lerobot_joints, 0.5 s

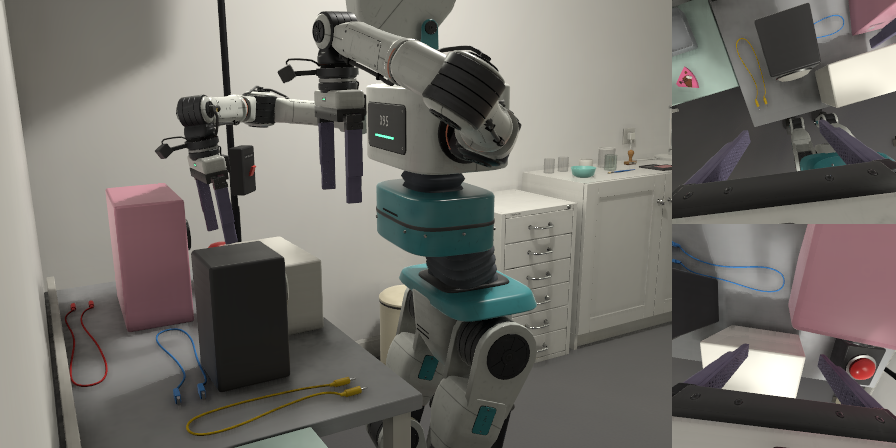R joints 97 26 -91 83 -78 97 -131, 480 -121 192, -13 -1 -99, 15 -99 -1, 128. L joints 115 54 -79 124 -59 106 -103, 312 204 323, 0 0 -100, 0 -100 0, 128. Torso joints 378. Base. Camera 647 1246 520, -29 -93 -23, -95 30 -3
{"right_j1.pos": 96.6, "right_j2.pos": 26.0, "right_j3.pos": -91.4, "right_j4.pos": 83.3, "right_j5.pos": -78.3, "right_j6.pos": 97.0, "right_j7.pos": -130.8, "right_grip.pos": 100, "left_j1.pos": 114.8, "left_j2.pos": 53.7, "left_j3.pos": -79.0, "left_j4.pos": 124.5, "left_j5.pos": -59.3, "left_j6.pos": 105.8, "left_j7.pos": -103.2, "left_grip.pos": 100, "t1.pos": 378.0, "forward.pos": 0.0, "left.pos": 0.0, "turn_left.pos": 0.0}

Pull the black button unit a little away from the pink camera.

{"right_j1.pos": 96.4, "right_j2.pos": 50.3, "right_j3.pos": -90.3, "right_j4.pos": 100.6, "right_j5.pos": -85.3, "right_j6.pos": 93.4, "right_j7.pos": -138.8, "right_grip.pos": 100, "left_j1.pos": 114.8, "left_j2.pos": 53.6, "left_j3.pos": -79.0, "left_j4.pos": 124.5, "left_j5.pos": -59.3, "left_j6.pos": 105.8, "left_j7.pos": -103.1, "left_grip.pos": 100, "t1.pos": 378.1, "forward.pos": -0.2, "left.pos": 0.0, "turn_left.pos": 0.0}
